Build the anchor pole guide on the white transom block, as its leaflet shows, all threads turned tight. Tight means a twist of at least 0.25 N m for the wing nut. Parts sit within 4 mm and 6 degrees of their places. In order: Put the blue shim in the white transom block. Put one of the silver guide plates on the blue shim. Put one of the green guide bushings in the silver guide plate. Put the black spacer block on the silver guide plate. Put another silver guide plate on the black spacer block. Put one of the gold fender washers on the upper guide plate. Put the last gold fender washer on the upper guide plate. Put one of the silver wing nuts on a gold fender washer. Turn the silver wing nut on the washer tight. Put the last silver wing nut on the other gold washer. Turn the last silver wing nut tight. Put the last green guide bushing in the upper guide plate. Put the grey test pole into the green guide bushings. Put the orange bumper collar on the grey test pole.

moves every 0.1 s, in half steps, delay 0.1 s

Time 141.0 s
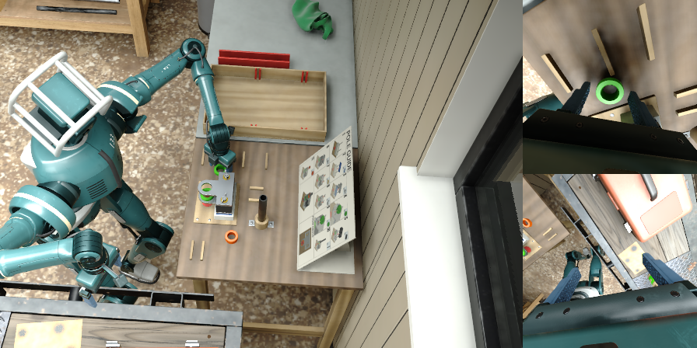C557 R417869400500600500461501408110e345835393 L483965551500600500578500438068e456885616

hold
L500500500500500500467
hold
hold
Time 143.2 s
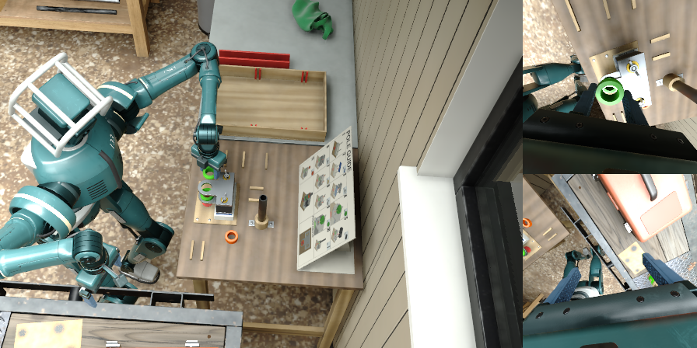C557 R417869400500600500461500408110e345835394 L475932522500600501584500445047e472872596

hold
hold
hold
hold
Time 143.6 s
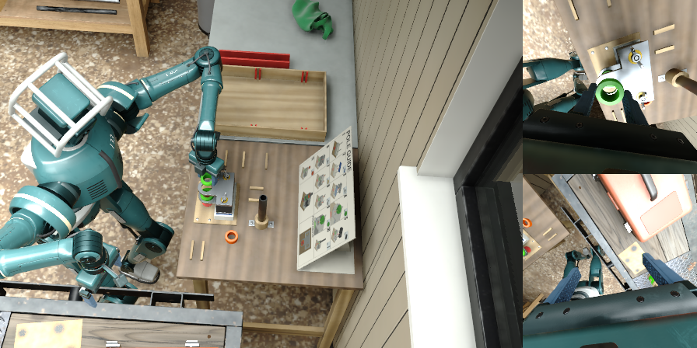C557 R417869400500600500461501408110e345835394 L474933520500600500584500445047e472872595

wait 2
L498506495
L496512491
L496514491
L495512493
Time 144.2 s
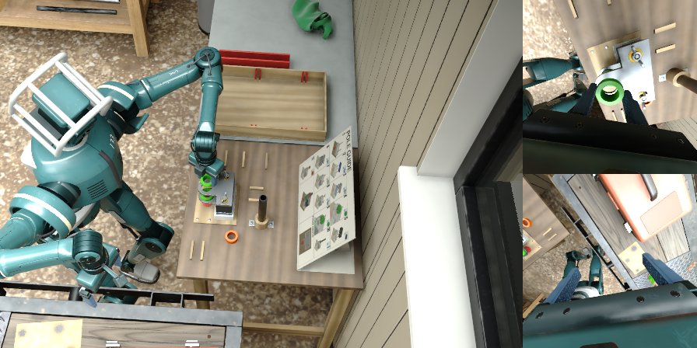C557 R417869400500600500461501408110e345835394 L473935519500600500584500445047e473873594

L496514495500498500500
L497514496
L498514499
L500514500
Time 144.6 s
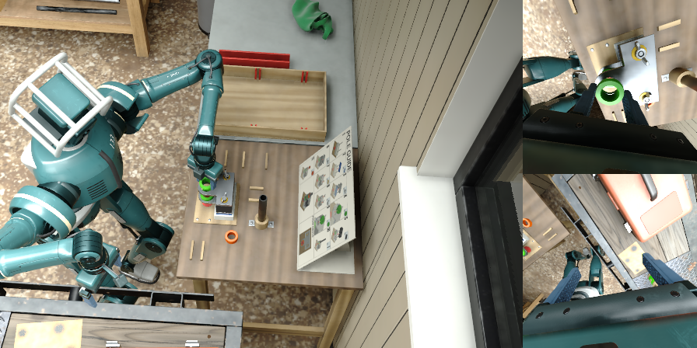C557 R417869400500600500461501408110e345835394 L473937518500600500584500446047e474874593

L500514500
L500512500
L500508500
hold
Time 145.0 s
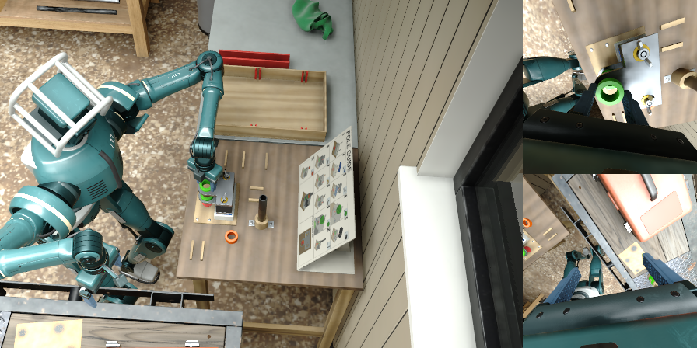C557 R417869400500600500461501408110e345835394 L473940518500600500584500446047e474875593

hold
hold
L500502500
L500506500
L500508500
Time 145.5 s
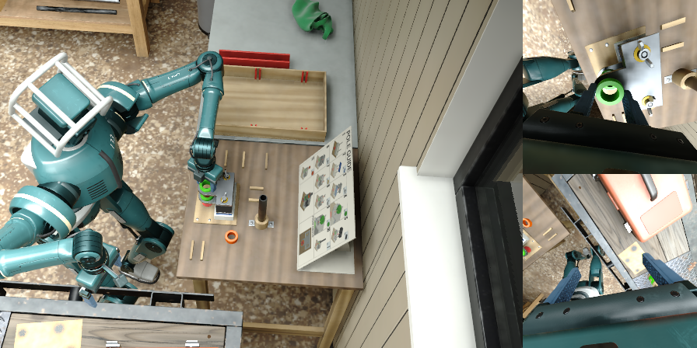C557 R417869400500600500461501408110e345835394 L473941518500600500584500446047e474875593

L500508500500500500515
L500506500
hold
hold
